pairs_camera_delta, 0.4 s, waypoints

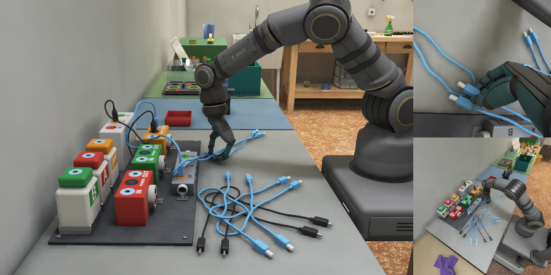R 21 44 1059, -40 74 54, 74 61 -30, 9, tips 13 29 105, 18 52 105, 3 50 106. Base. Camera 415, 0 -94 -33

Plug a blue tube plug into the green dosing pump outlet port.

position x=-3 y=-14 z=-16 grip=-9 thumb thumb_x=+1 thumb_y=+11 thumb_z=-3 index index_x=-1 index_y=-7 index_z=-3 middle middle_x=+0 middle_y=-3 middle_z=-2
